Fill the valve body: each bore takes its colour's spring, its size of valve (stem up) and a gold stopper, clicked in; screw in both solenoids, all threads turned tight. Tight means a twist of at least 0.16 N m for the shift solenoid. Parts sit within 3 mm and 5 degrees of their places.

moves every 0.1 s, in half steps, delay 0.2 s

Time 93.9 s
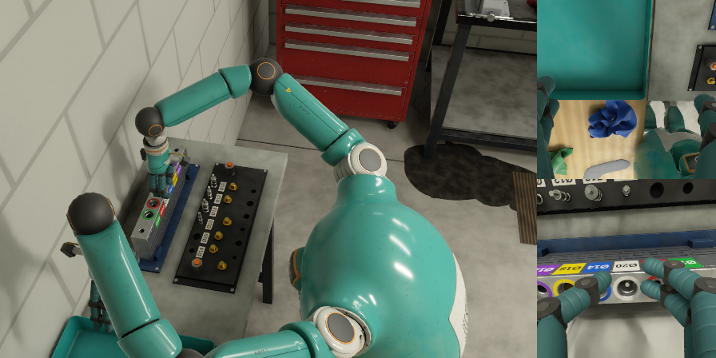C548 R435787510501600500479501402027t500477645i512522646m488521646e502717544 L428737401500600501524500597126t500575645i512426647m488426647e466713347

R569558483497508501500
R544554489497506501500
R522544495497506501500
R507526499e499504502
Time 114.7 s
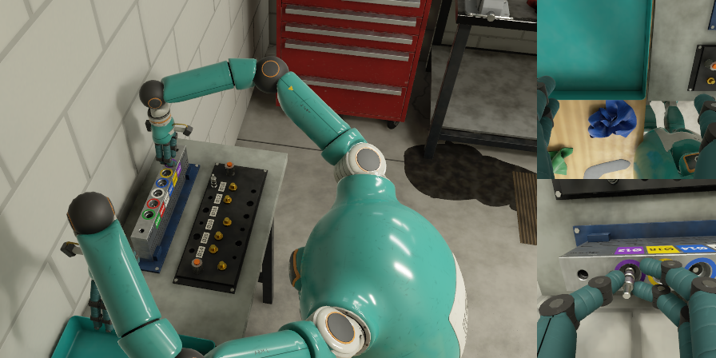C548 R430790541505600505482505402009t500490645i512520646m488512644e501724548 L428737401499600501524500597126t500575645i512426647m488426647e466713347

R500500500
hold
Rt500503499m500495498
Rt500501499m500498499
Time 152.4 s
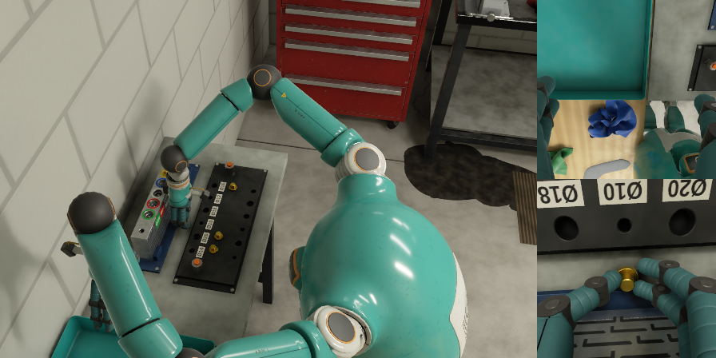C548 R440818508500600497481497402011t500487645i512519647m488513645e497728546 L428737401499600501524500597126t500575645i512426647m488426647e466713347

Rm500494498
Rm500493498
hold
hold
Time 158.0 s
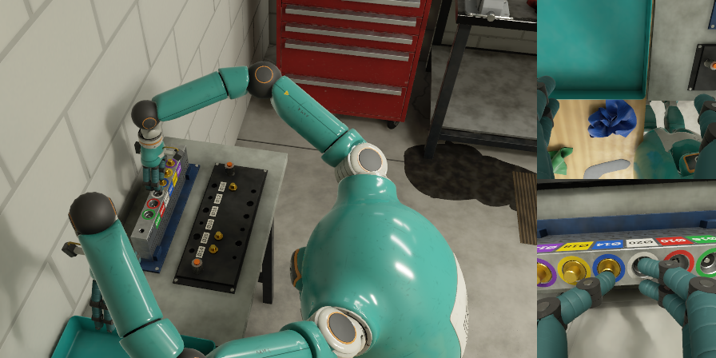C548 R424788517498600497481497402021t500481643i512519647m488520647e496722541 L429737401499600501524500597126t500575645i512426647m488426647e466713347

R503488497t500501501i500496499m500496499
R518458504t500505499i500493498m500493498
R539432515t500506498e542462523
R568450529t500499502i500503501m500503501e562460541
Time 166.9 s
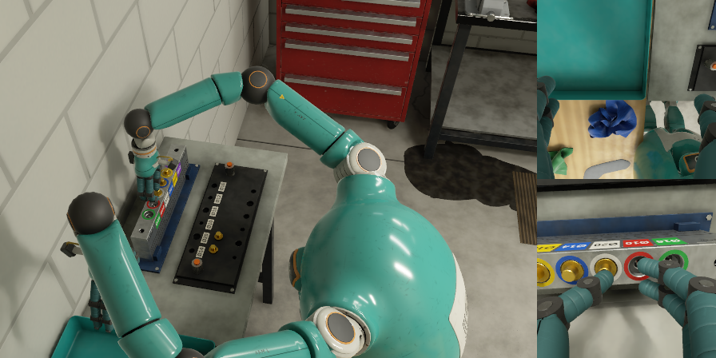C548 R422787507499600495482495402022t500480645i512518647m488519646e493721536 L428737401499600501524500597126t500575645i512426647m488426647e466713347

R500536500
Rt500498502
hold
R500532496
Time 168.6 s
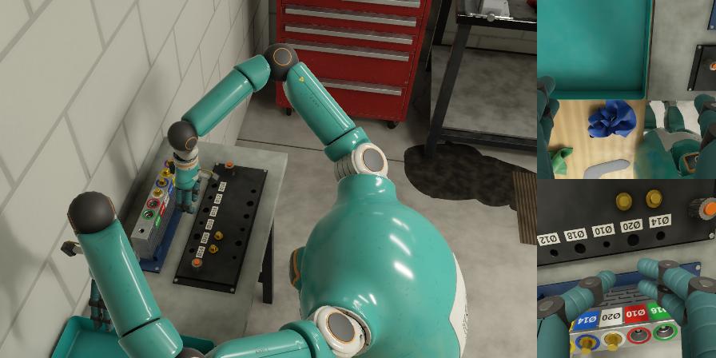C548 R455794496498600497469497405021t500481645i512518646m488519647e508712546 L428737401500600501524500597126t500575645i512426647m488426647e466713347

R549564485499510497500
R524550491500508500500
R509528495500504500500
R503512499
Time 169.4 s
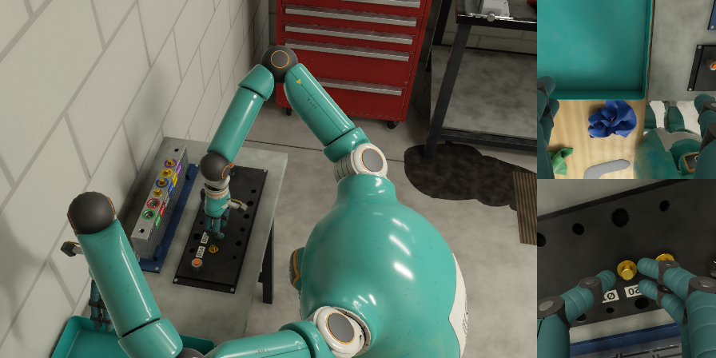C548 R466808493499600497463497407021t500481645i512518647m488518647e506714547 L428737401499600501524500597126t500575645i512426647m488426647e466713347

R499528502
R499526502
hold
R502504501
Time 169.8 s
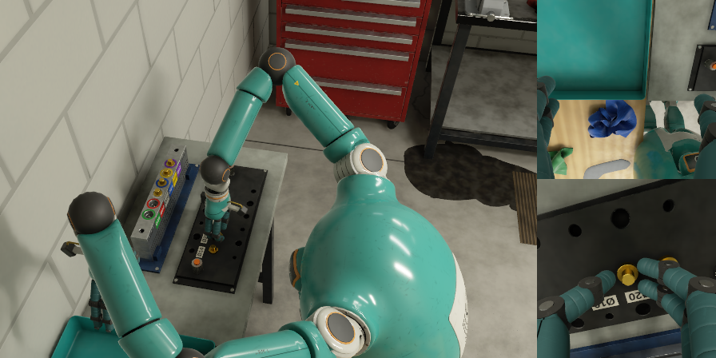C548 R466813493499600497463497407021t500481645i512518647m488518647e504716546 L428737401499600501524500597126t500575645i512426647m488426647e466713347

hold
hold
Rt500503501m500497501
Rt500507499m500493498
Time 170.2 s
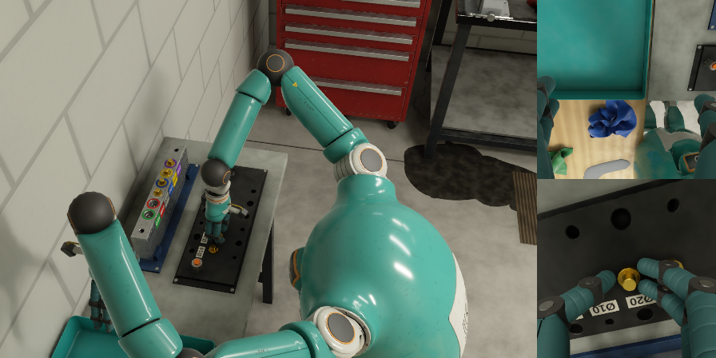C548 R466814493499600497463497407021t500481645i512518647m488518647e504717547 L428737401499600501524500597126t500575645i512426647m488426647e466713347

Rt500507498
Rt500508498m500493498
Rt500507498m500493497
hold
Rt500507498
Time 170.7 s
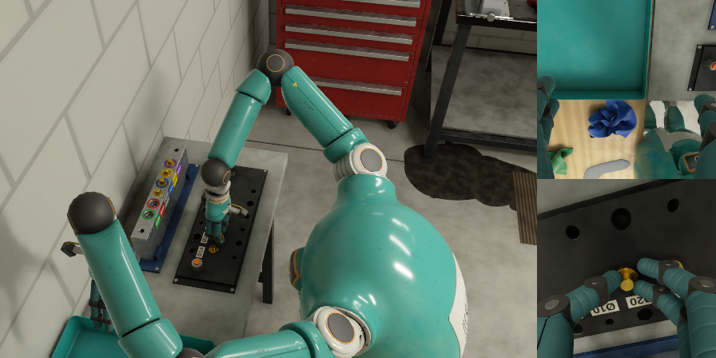C548 R466814493499600497463497407010t500488645i512518647m488513646e504717547 L428737401499600501524500597126t500575645i512426647m488426647e466713347

hold
hold
R497478501
R492452503t500505498m500492497e518476499
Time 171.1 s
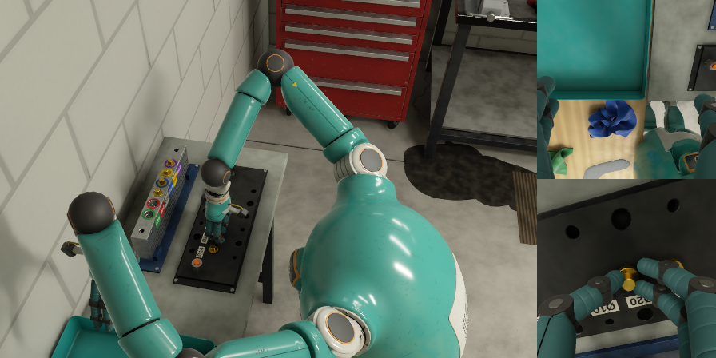C548 R466814493499600497463497407009t500490645i512518647m488514646e504717547 L428737401499600501524500597126t500575645i512426647m488426647e466713347

R465434509500496500500
R437428513500492500500
R417432518500490500500
R409438521500490500500
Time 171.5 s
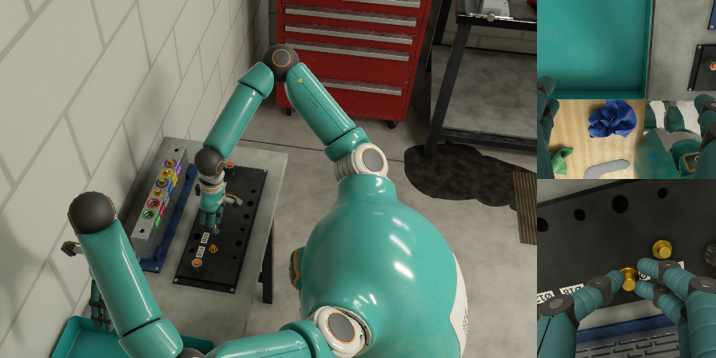C548 R459801495499600497465497406009t500490645i512518647m488514646e507713546 L428737401499600501524500597126t500575645i512426647m488426647e466713347

R406444523500490500500e471502472
R406448523500488500500e466504465
R402454524502488501500e455514458
R404468523502490501500e452524456
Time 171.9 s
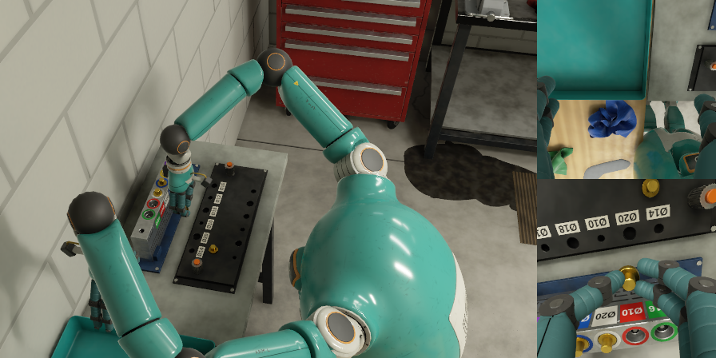C548 R439788499499600497473496404009t500490645i512518647m488514646e501714541 L428736401499600501524500597126t500575645i512426647m488426647e466713347

R428492518502490501500e463524466
R457516511499490502500e473524481
R480516504
hold
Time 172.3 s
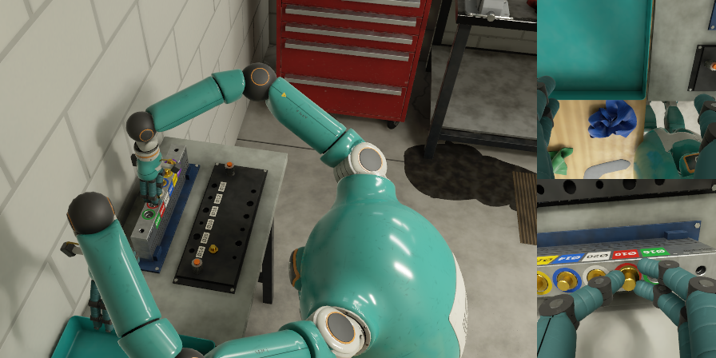C548 R423786503500600496481497402009t500490645i512518647m488514646e492719534 L428737401500600500524500597126t500575645i512426647m488426647e466713347

hold
R499500502502500501500
hold
R500502500
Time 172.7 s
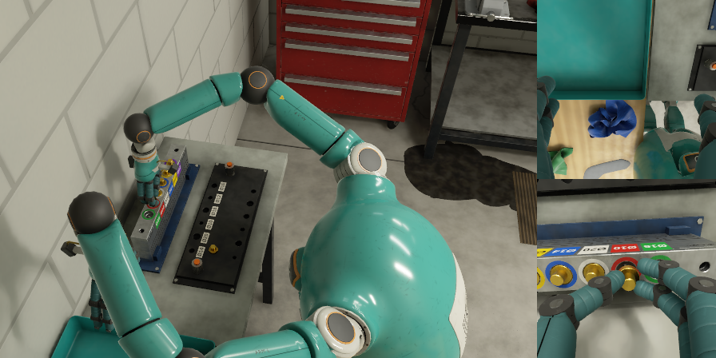C548 R423787503499600497482497402009t500490645i512518647m488514646e492720534 L428737401499600501524500597126t500575645i512426647m488426647e466713347

R502508501
R501516503497500501500
R500520504
R499518502
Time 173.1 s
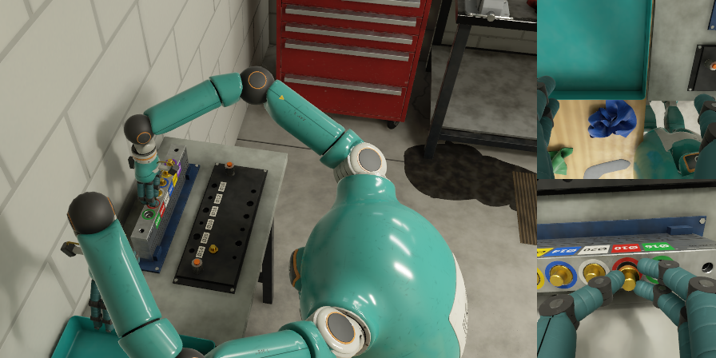C548 R423788504499600497482497402009t500490645i512518647m488514646e492721534 L428737401499600501524500597126t500575645i512426647m488426647e466713347

R500512500
hold
hold
hold
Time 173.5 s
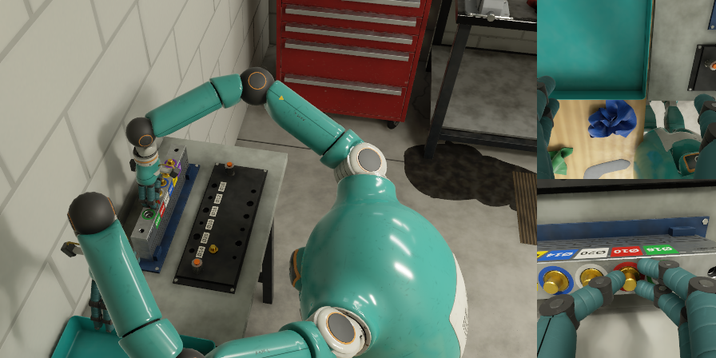C548 R423791504499600496482496402009t500490644i512518647m488514646e492722535 L428737401500600501524500597126t500575645i512426647m488426647e466713347

Rt500497499m500503500
Rm500503499
Rt500497499
Rt500496499m500503499
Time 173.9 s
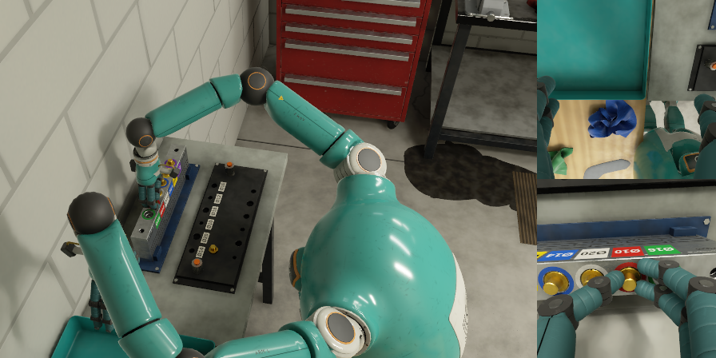C548 R423791504499600496482496402012t500488644i512518647m488516645e492722535 L428737401500600501524500597126t500575645i512426647m488426647e466713347

Rt500494501m500503501
hold
Rt500496502m500501501
Rt500497501m500500501
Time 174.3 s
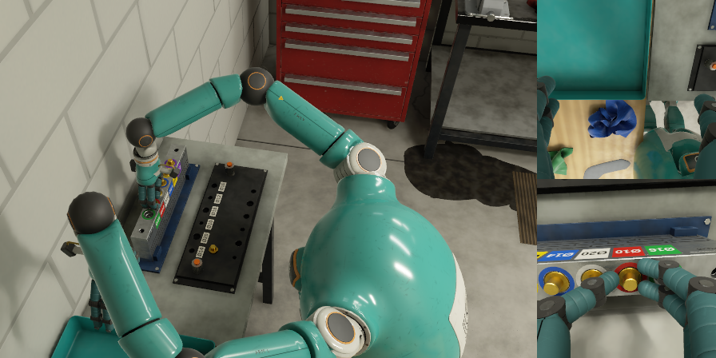C548 R423791504499600496482496402020t500482644i512518647m488520646e492722535 L428737401499600501524500597126t500575645i512426647m488426647e466713347

Rt500496502
Rt500495502
Rt500494502
Rt500494501
R499498502t500494501
R499482502
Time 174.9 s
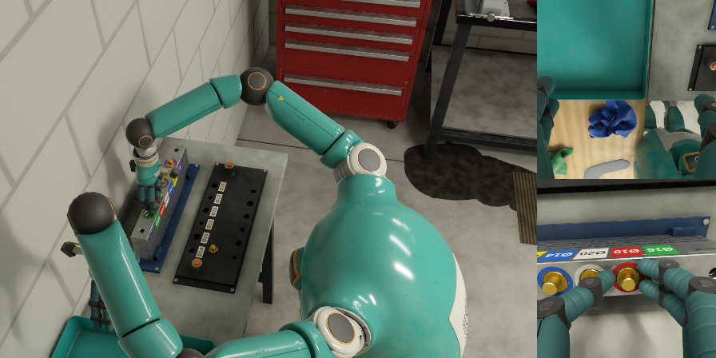C548 R423791503499600496482496402022t500480646i512518647m488519646e492722535 L428737401499600501524500597126t500575645i512426647m488426647e466713347

R497466501498500499500t500495500
R490472482t500498500
R484490462t500503499
R486504467e484502473
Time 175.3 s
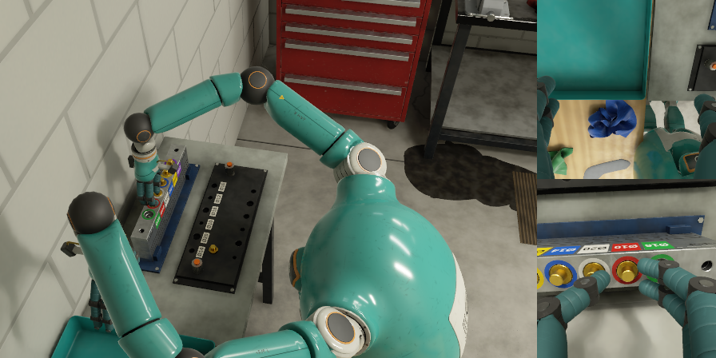C548 R422786502499600495482495402027t500475646i512518647m488519646e491721533 L428737401499600500524500597126t500575645i512426647m488426647e466713347

R494510489t500503500e492500488
R500516500t500502500e498502499
R501524503
R502530501
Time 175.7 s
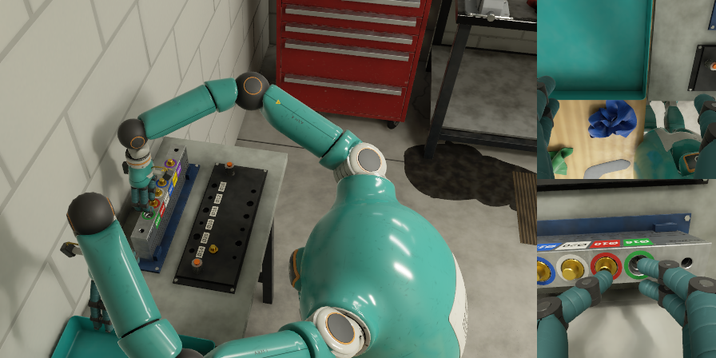C548 R420787498499600495482495402023t500479645i512518647m488519646e489721530 L428736401499600501524500597126t500575645i512426647m488426647e466713347

R501538498
R501538498
hold
hold
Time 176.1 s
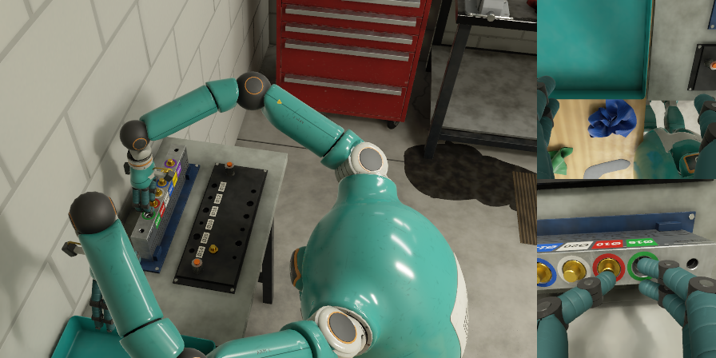C548 R421788499498600497481496402020t500481643i512518647m488519646e489721530 L429737401499600501524500597126t500575645i512426647m488426647e466713347

hold
R500512496t500499502m500499500
R502488495t500498502i500498500m500498500
R520460489t500502500i500496499m500496499
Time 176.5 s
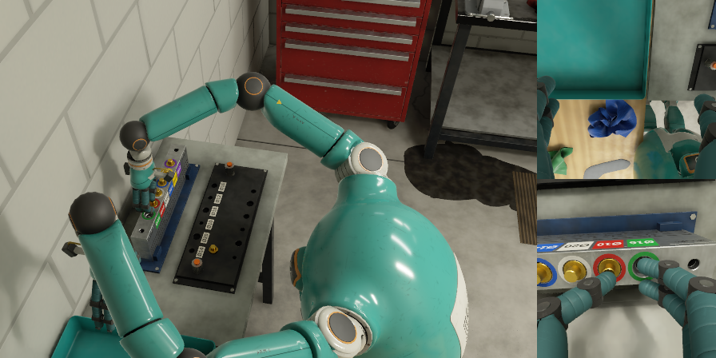C548 R420788499499600497482497402021t500480644i512518647m488519646e489722530 L428737401500600500524500597126t500575645i512426647m488426647e466713347

R543440482t500506498i500494498m500493498e534456517
R571466473t500500501i500502500m500501500e545452527
R587512469m500503501e542468534
R589538468e537480534
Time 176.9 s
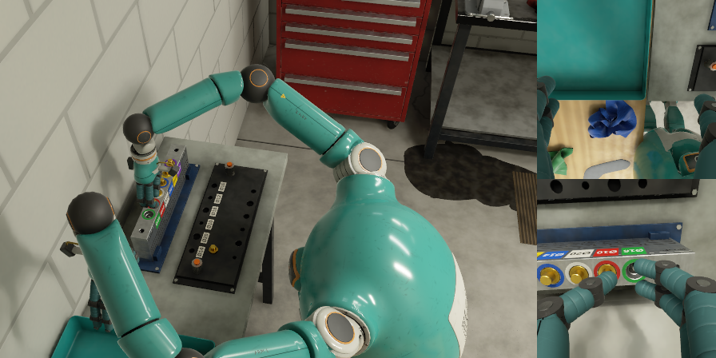C548 R429780495499600496482496402014t500484644i512514645m488515645e495715533 L428736401499600501524500597126t500575645i512426647m488426647e466713347

R587550469501500498500
R585558468
R582560469
R577568471500500500500e503500503
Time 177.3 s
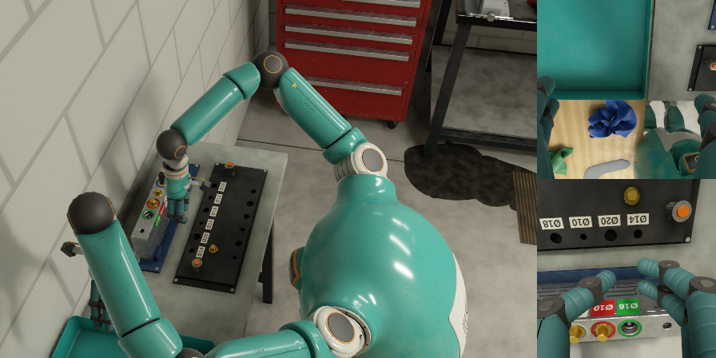C548 R450792487499600496482496402021t500481645i512518646m488518646e501712539 L428737401499600501524500597126t500575645i512426647m488426647e466713347

R569572474e495502496
R546562481501500498500e486510492
R524552491e484514493
R508528497
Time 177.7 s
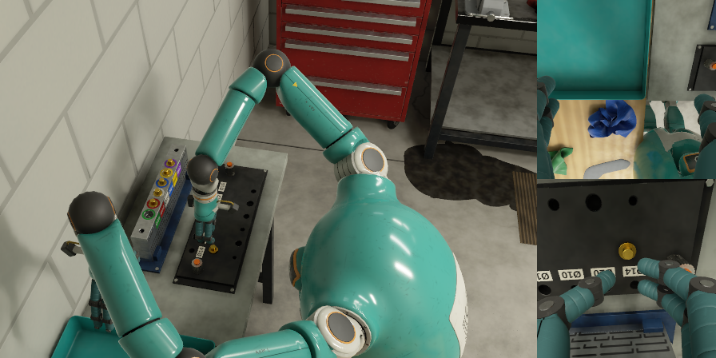C548 R462805482499600497481497402021t500481645i512518646m488518646e501713539 L428737401500600501524500597126t500575645i512426647m488426647e466713347

R503510499
hold
hold
R499512502
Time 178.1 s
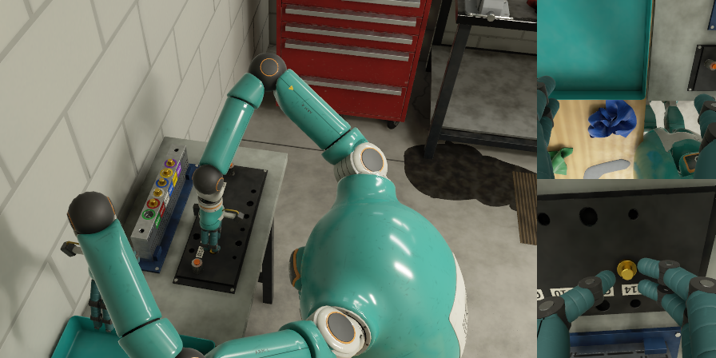C548 R464808482499600497481497402021t500481645i512518646m488518646e499714539 L428737401499600501524500597126t500575645i512426647m488426647e466713347

R499524502
R499528502
R499526502
R500516500
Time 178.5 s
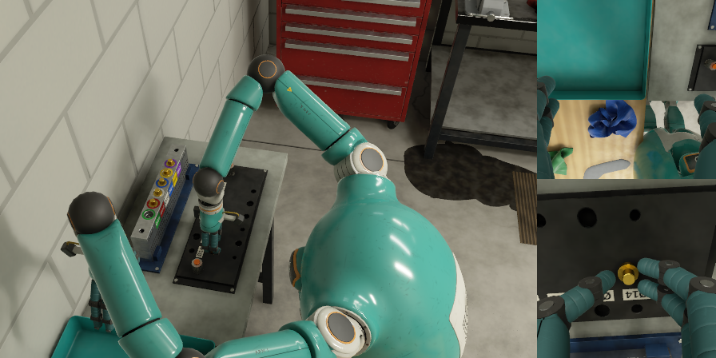C548 R463812482500600497481497402021t500481645i512518646m488518646e498716539 L428737401499600501524500597126t500575645i512426647m488426647e466713347

hold
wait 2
Rt500507499m500493498
hold
Rt500507499m500493498
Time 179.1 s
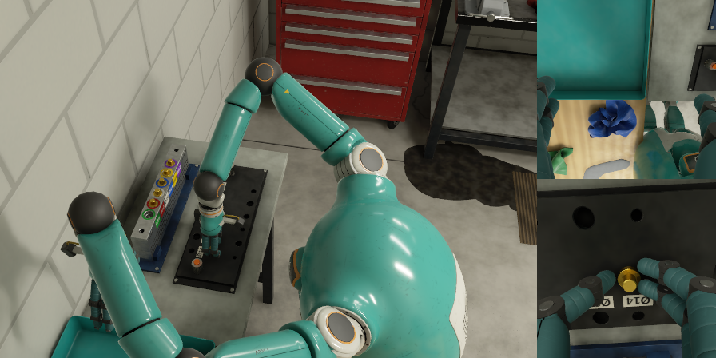C548 R463814482500600497481497402020t500481645i512518646m488518646e497717538 L428737401499600501524500597126t500575645i512426647m488426647e466713347

Rt500507498m500494497
Rt500507498m500494497
hold
Rm500494498
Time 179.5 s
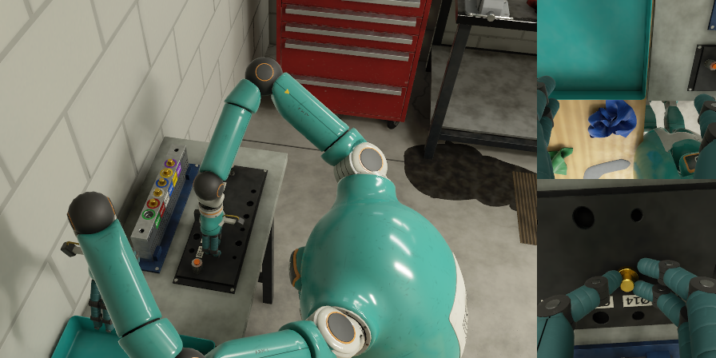C548 R463814482500600497481497402010t500488644i512518646m488512644e497717538 L428737401499600501524500597126t500575645i512426647m488426647e466713347

Rm500493498
hold
hold
R499476502
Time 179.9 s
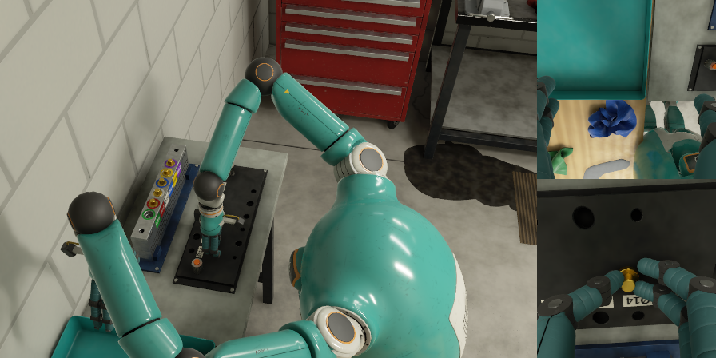C548 R463814482500600497481497402010t500489644i512518646m488513645e497717538 L428737401499600501524500597126t500575645i512426647m488426647e466713347

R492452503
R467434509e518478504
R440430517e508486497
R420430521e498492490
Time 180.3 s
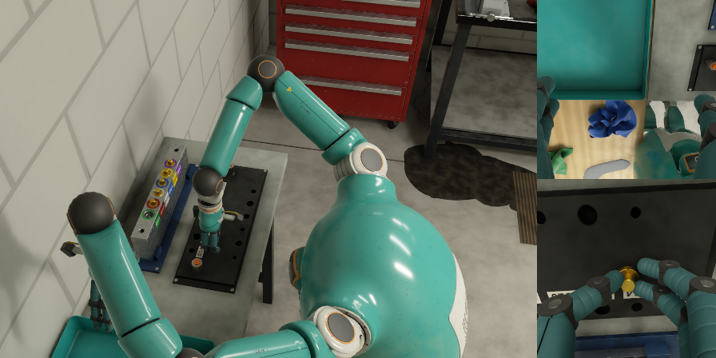C548 R462808483499600497481497402010t500489644i512518646m488513645e500714539 L428737401499600501524500597126t500575645i512426647m488426647e466713347

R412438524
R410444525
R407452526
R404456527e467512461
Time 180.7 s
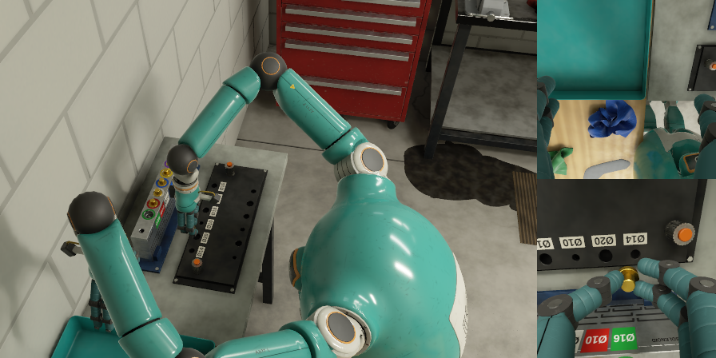C548 R445793488500600497481497402009t500489644i512518646m488512645e498714537 L428737401499600501524500597126t500575645i512426647m488426647e466713347

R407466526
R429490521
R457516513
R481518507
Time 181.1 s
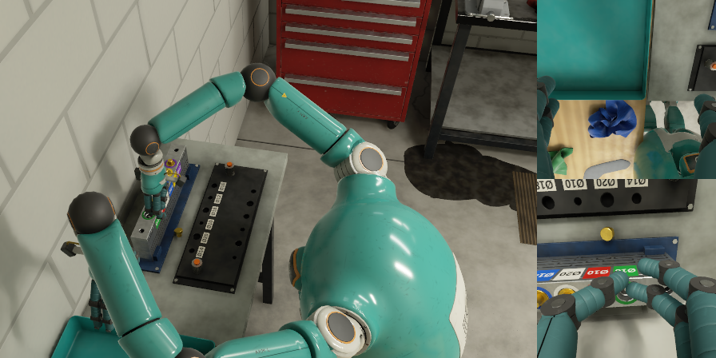C548 R425784493500600496482496402002t500493643i512518646m488506643e490718529 L428737401499600500524500597126t500575645i512426647m488426647e466713347

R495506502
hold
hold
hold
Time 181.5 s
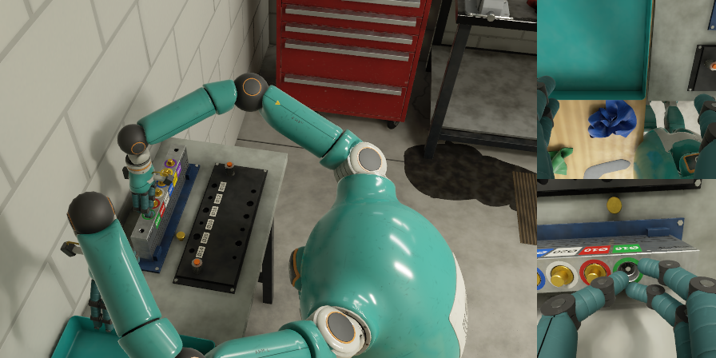C548 R421787494500600497482497402002t500493643i512518646m488506643e489720528 L428737401499600500524500597126t500575645i512426647m488426647e466713347

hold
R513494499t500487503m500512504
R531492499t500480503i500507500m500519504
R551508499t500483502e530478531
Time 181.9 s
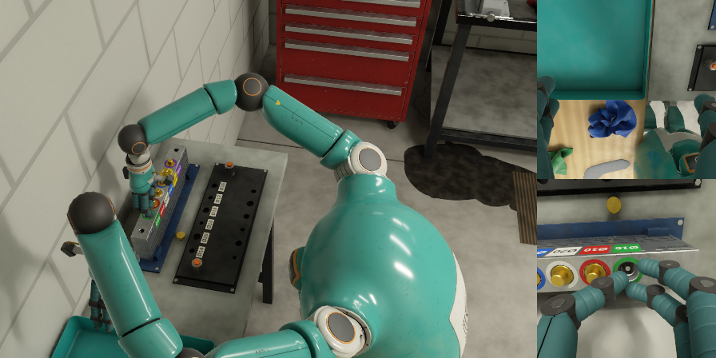C548 R422787494499600497481497402005t500491643i512518646m488508643e489720529 L428737401500600501524500597126t500575645i512426647m488426647e466713347

R564534500
R557560500
R542574499
R527584499e494524513
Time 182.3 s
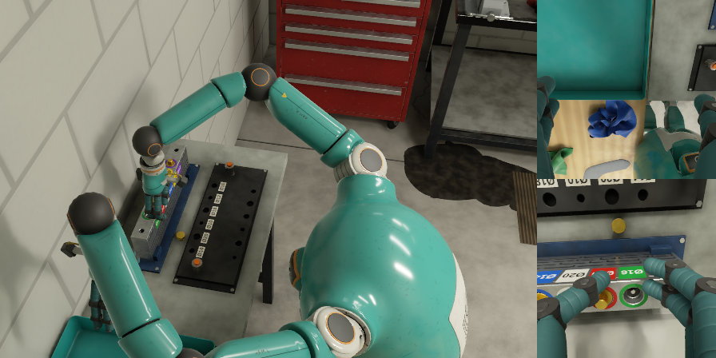C548 R433791494499600497481497402033t500475646i512525646m488524647e495717536 L428737401500600501524500597126t500575645i512426647m488426647e466713347

R515582500e489524504
R507568499
R503548499
R500524500
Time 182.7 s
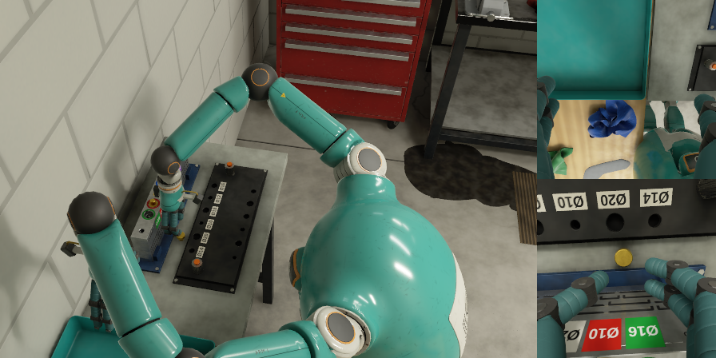C548 R438808494499600497481497402034t500474645i512525646m488525647e493723538 L428737401499600501524500597126t500575645i512426647m488426647e466713347

hold
R500500500
hold
R500504500
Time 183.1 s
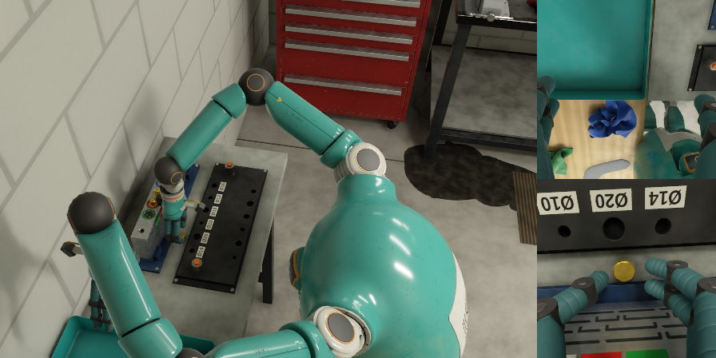C548 R438813494499600497481497402034t500474645i512525646m488525647e492725538 L428737401499600501524500597126t500575645i512426647m488426647e466713347

R499518502
R500528500
R496514485
R493492466
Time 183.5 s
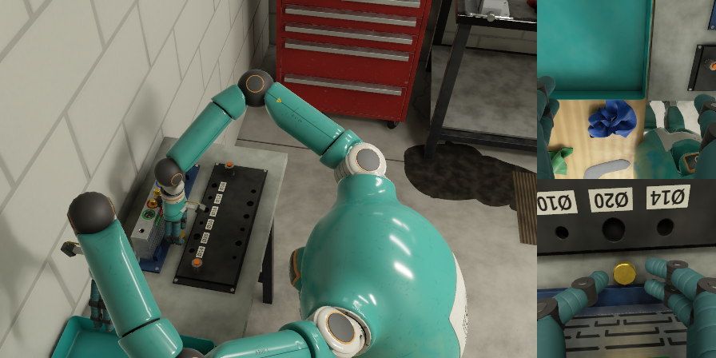C548 R438817494500600497481497402034t500474645i512525646m488525647e491726538 L428737401500600501524500597126t500575645i512426647m488426647e466713347

R492484450e485486465
R490486440
R487490437
R488490440
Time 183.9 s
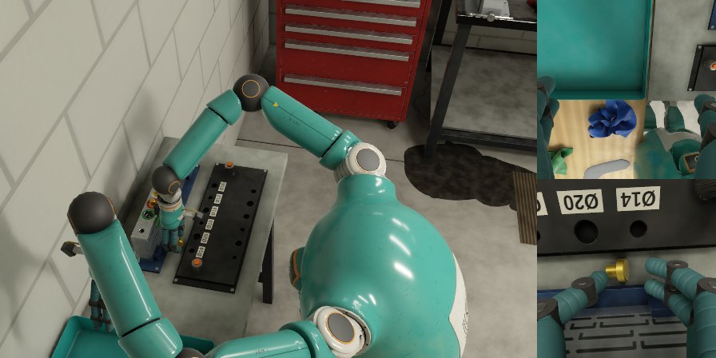C548 R436814484500600497481497402034t500474645i512525646m488525647e488725531 L428737401500600500524500597126t500575645i512426647m488426647e466713347

R492486459
R498482486
R511492529e516486523
R522502563
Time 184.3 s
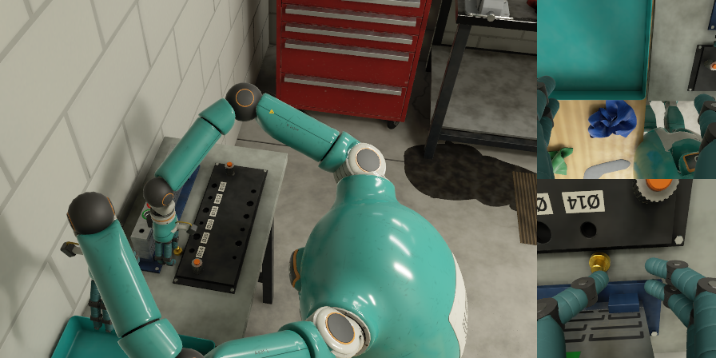C548 R434811476500600497481497402034t500474645i512525646m488525647e485725525 L428737401499600501524500597126t500575645i512426647m488426647e466713347

R517504549
hold
R500500500
hold
